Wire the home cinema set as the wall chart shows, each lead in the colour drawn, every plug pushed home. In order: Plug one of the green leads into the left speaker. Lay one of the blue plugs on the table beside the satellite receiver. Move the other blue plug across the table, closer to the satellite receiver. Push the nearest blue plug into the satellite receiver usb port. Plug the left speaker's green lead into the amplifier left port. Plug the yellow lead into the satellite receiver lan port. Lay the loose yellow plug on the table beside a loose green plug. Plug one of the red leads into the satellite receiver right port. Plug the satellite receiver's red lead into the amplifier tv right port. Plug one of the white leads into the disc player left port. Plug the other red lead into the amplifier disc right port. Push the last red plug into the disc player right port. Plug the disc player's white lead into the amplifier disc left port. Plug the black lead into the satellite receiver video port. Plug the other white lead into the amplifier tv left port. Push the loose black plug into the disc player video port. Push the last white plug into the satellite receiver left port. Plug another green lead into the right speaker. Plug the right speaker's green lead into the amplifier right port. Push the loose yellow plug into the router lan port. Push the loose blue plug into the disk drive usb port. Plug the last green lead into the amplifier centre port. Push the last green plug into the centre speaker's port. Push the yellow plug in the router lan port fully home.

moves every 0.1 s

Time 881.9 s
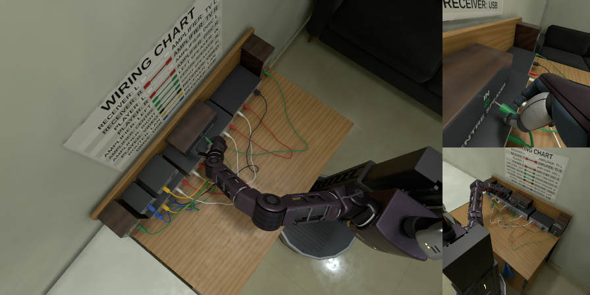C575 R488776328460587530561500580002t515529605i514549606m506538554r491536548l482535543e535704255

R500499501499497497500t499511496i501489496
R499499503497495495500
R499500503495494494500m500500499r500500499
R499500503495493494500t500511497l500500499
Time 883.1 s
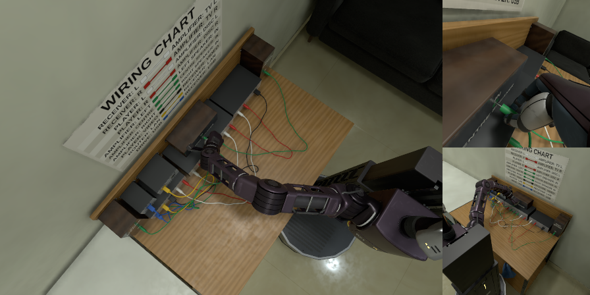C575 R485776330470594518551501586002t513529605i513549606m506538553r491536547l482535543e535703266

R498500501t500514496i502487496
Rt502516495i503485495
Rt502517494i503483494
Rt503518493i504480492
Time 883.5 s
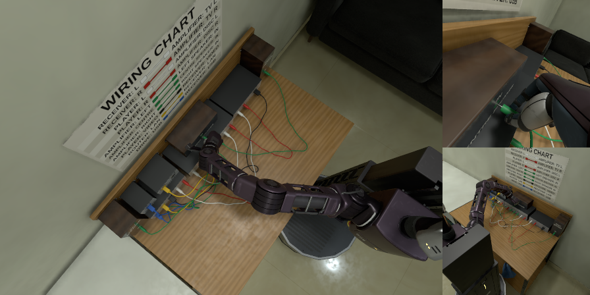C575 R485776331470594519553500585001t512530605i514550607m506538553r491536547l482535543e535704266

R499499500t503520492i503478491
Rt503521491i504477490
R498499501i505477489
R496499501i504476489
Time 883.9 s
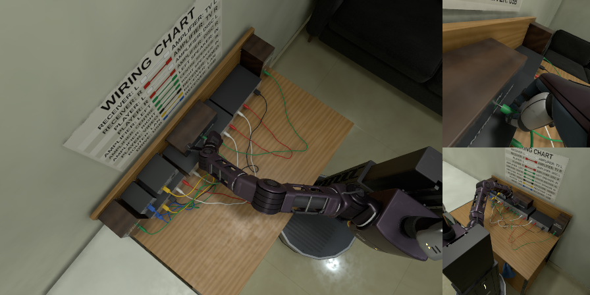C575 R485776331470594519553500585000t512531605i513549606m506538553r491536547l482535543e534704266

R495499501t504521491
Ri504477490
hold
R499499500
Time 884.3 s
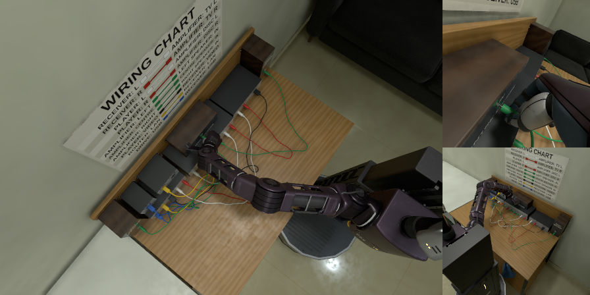C575 R484776331470594518553500585000t513531605i514549606m506538553r491536547l482535543e534704267

hold
hold
R497499501t504524489i505473487
R495499501t504527487i505471485
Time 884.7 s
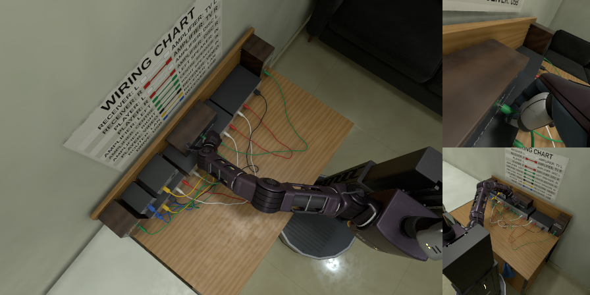C575 R484776331470594518553500585000t513531604i513549606m506538553r491536547l482535543e534704267

Rt504528486i506470484
hold
R497500501
hold
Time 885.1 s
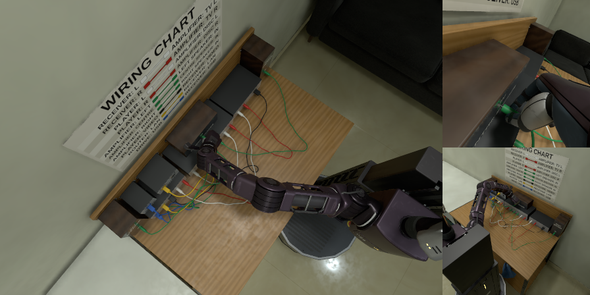C575 R484776331470594518553500585000t512531604i513549606m506538553r491536547l482535543e534705268

hold
R495499502t506529485i507468482
R494499503t506530484i507467481
R494500502
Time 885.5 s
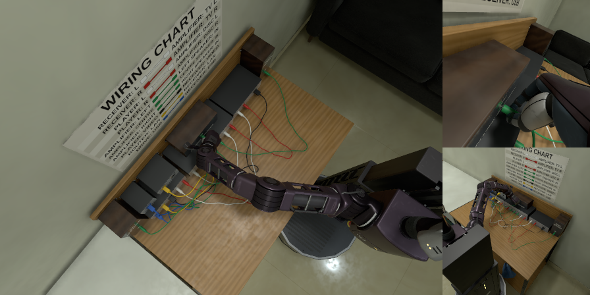C575 R483776331471594518553500584000t512531604i513549606m506538553r491536547l482535543e534705268

Rt507531483
hold
hold
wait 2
R496499501
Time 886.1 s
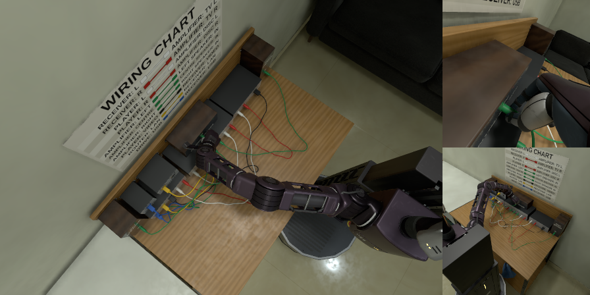C575 R483776332470594518553500585000t513532604i513550606m506538553r491536547l482535543e534706269

R495499501
hold
hold
R498500500501500502500t505524489i505473487
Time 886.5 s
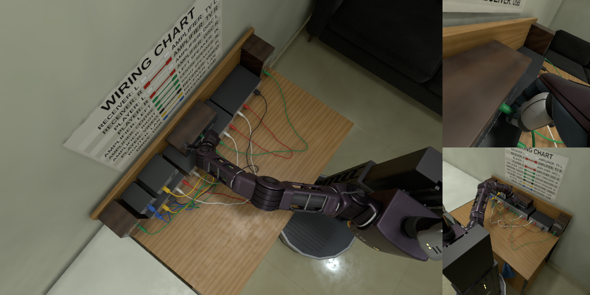C575 R483776332470594519554500584000t512532604i513550606m506538553r491536547l482535543e534706269

R500500500503501504500t502508497i502490497
R501500500503502505500t500499500i500501500
R502500500503503505500t500497500i500503500
R503498499504503504500t500496500i499505500
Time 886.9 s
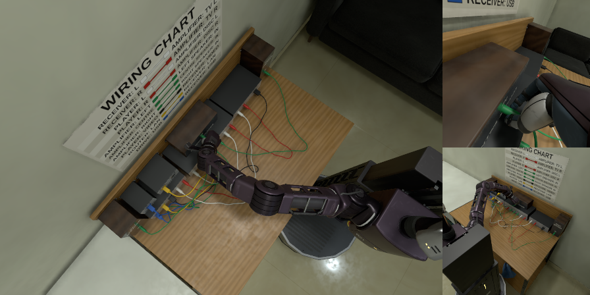C575 R483776332465591524557500582004t512528604i513552606m506538553r491536547l482535543e534706265

R505494497504503504500t500491500i499508499m500498503r500500501l500499503
R507488494503503504500t500492500i499505499m500498504r500498505
R510484492502503504500t500496500i500502499m500500505r500499504l501498505
R512479491502502503500m500500503l500500503
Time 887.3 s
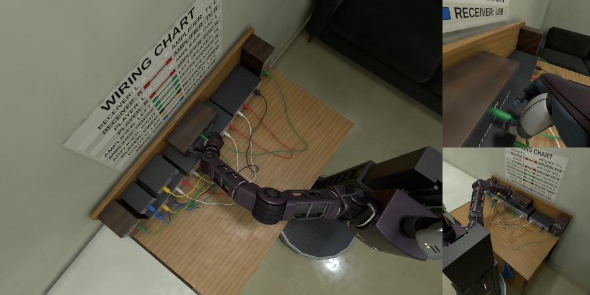C575 R486771330461587529560500580013t512521604i512557605m506536557r492535551l482533547e535703259

R513478490502501502500t500502500r500498503l500500502
R509485494i500499500m499500502r500498503l500500501
R504494498l500500501
Rm500500502r500500501l500500501
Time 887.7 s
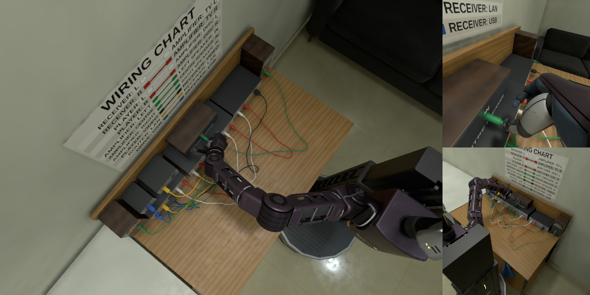C575 R489766328460587531560500580011t512523605i512557605m505536559r492533554l482534548e538698255

Rm500500502r500501501l500500501
hold
Rm500500502
R501499499
R501500498m500501501
Rm500501501
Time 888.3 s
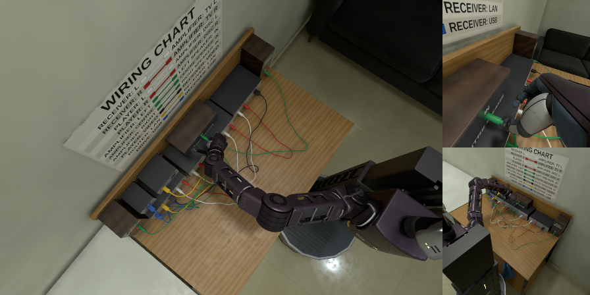C575 R488766327461587531560499580011t512523605i513557605m505536562r492534555l482534549e538698255

hold
R501499500
hold
R503497498t500497500i500502500
R508493495
R515492489
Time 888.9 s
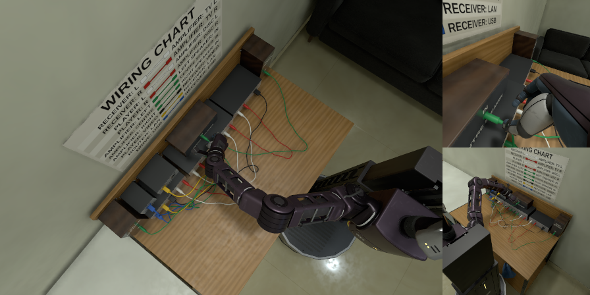C575 R490765327460587531560499580014t512521605i513558605m505537563r492534555l482534549e539697253

R523494482
R530497477
R536499473
R536499474
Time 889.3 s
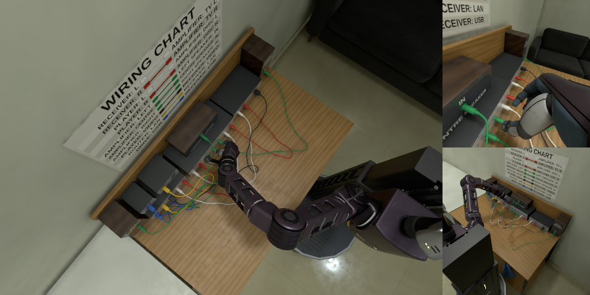C575 R502763317460586531560500580015t512520605i513558605m505537563r492534555l482534549e545691242

R532499477
R522500484
R510500492
hold
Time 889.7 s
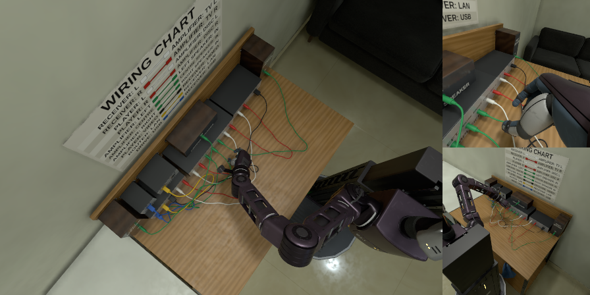C575 R511763310460586531560500580015t512520605i513558605m505537563r492534555l482534549e550688234

hold
hold
B503500500
B513500500
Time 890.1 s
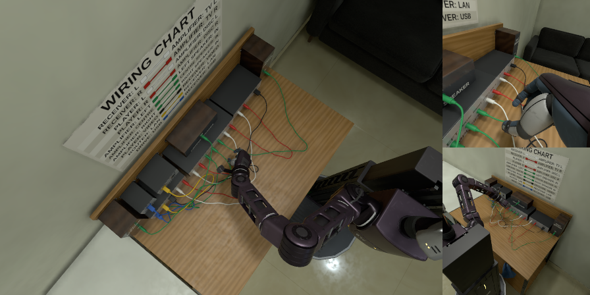C575 R511763310460587530560500580015t512520605i513558605m505537563r492534555l482534549e550688234

B527500500
B541500501
B551500501
B556500501
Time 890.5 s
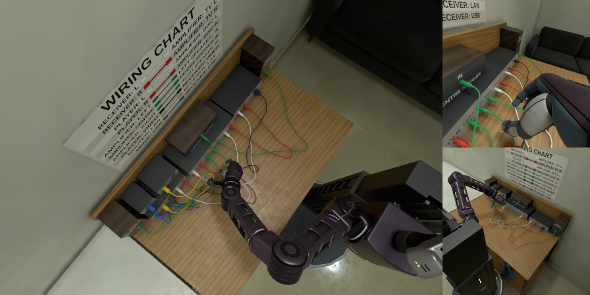C575 R501763297460587530560500580015t512520605i513558605m505537563r492534555l482534549e540688221

B559500501
B558500501
B552500501
B544500501
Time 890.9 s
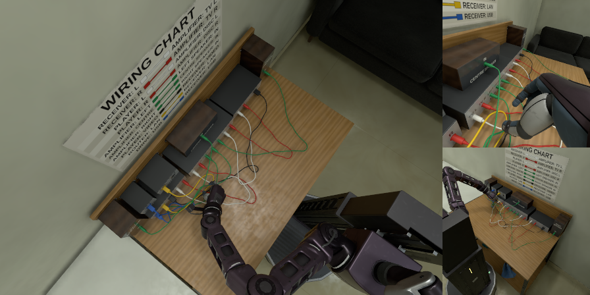C575 R485763276461587531560499580015t512520605i513558605m505537563r492534555l482534549e525688201

R503499502 B533500500
B519500500
hold
hold
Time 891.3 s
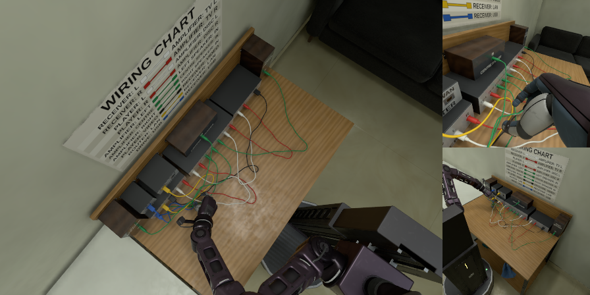C575 R479763268460587531560499580015t512520605i513558605m505537563r492534555l482534549e519688193

hold
hold
hold
hold
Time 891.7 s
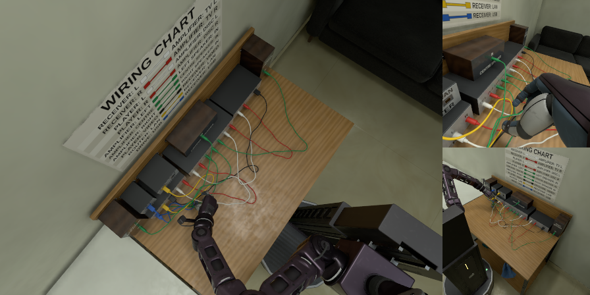C575 R480763269460587530560499580015t512520605i513558605m505537563r492534555l482534549e519688193

hold
R492500500
R481502499
R470504499
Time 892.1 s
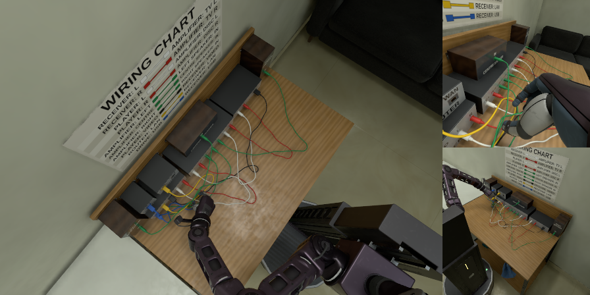C575 R476764269460587530560500580015t512520605i513558605m505537563r492534555l482534549e518690194

R461504500
R457505503
R459506506500500501500
R468507509
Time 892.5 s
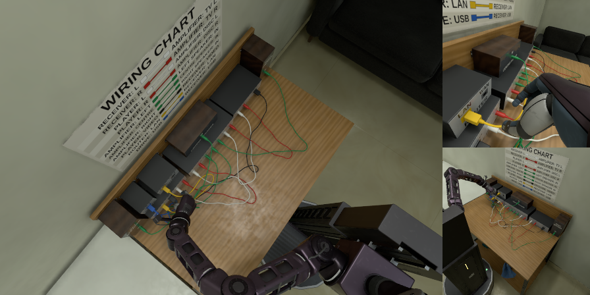C575 R457766270461587531560499580015t512520605i513558605m505537563r492534555l482534549e510698202

R479506511
R490503508500500501500
hold
hold
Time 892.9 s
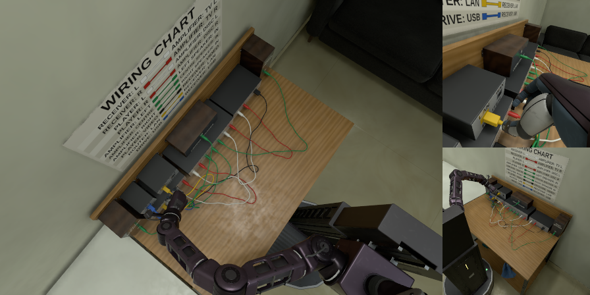C575 R451768273460587531561500579015t512520605i513558605m505537563r492534555l482534549e506702206

R501499499
R500501500
R496508504
R491515507
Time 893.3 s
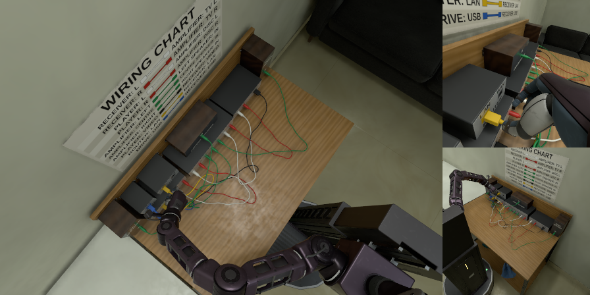C575 R451769274460586531561500580015t512520605i513558605m505537563r492534555l482534549e505704207

R490519508
R491517508
R494514505
R497511503
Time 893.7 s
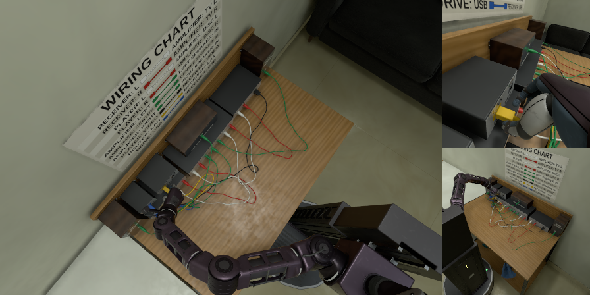C575 R446777277460587531561500579015t512520605i513558605m505537563r492534555l482534549e502711211

R499506501
hold
hold
hold
Rt500506500i500494500l501499501
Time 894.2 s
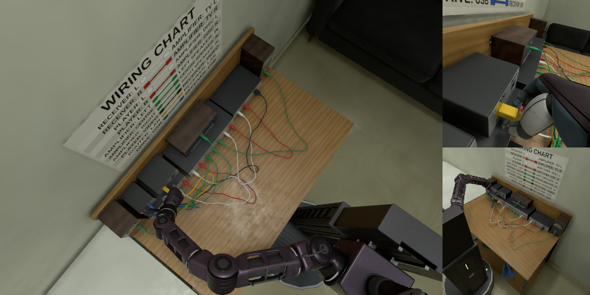C575 R446779277460586531561500580015t512520605i513558605m505537563r492534555l482534549e501713212

R501498500
Rt500506500i500494500
Rt501505500i501494500
Rt501500500i501494500
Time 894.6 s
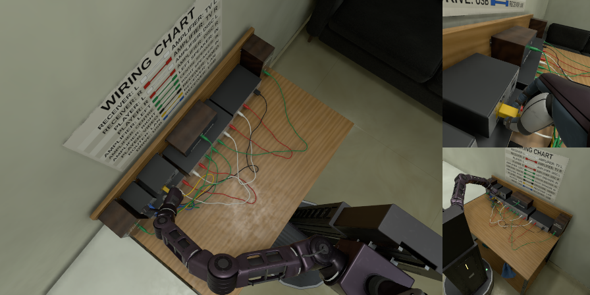C575 R446779277460586531561500580006t512525605i513552606m505537563r492534555l482533550e501713212

Rt500501499i500498499
R499499500t501512496i502488495m500500499r500500499l500500499
R496499500t503524491i504479490m500500497r500500498l500500498
R495499499t504530487i506473486
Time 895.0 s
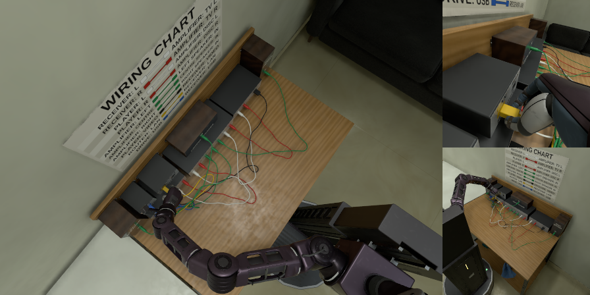C575 R445778278460587531561500579003t511527604i513550605m505537561r492534554l482533549e501713213

R495499499i506473486m500500497r500500497l501500498
R495500501t505527488m500500497l501500498
R495501502t505526488r500500498
R495501501m500500497r500500498l500500498
